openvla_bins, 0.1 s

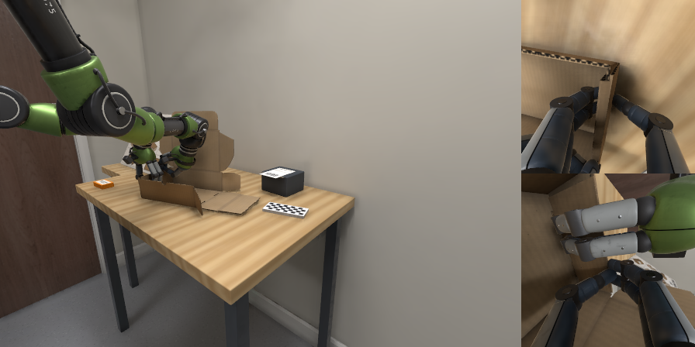R -361 -17 947, -77 34 54, -42 -91 -3, 0, tips 0 3 139, 12 7 147, -12 7 147. L -394 46 914, 19 96 21, -92 10 38, 5, tips 0 13 143, 12 -9 145, -12 -10 145. Base. Camera 325, 0 -96 -28

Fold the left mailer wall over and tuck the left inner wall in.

129 131 128 128 128 128 0 128 125 129 128 131 130 128 131 130 128 128 128 128 128 128 1 128 128 128 128 128 128 128 128 128 128 128 128
